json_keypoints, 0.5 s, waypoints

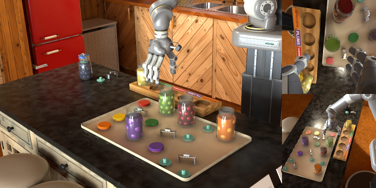R 500 -271 181, -1 0 -100, 99 -15 -1, 120, tips 0 -72 176, 30 70 178, 0 71 179, -30 70 178. Base. Camera 1979 683 816, -75 -55 -38, -57 82 -5
{"arm": {"points": [500.3, -270.8, 301.2, 430.5, -260.7, 181.7, 568.5, -281.5, 180.8], "thumb": [0.0, -72.4, 175.7], "index": [30.3, 70.2, 178.1], "middle": [0.0, 70.6, 178.6], "ring": [-30.3, 70.1, 178.1]}, "base": [0.0, 0.0, 0.000]}

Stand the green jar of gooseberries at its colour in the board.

{"arm": {"points": [521.0, -243.4, 293.2, 451.1, -232.9, 173.5, 590.0, -253.6, 172.9], "thumb": [0.0, -72.7, 175.6], "index": [30.3, 70.6, 178.0], "middle": [0.0, 71.0, 178.5], "ring": [-30.3, 70.4, 177.8]}, "base": [0.1, 0.0, 0.000]}
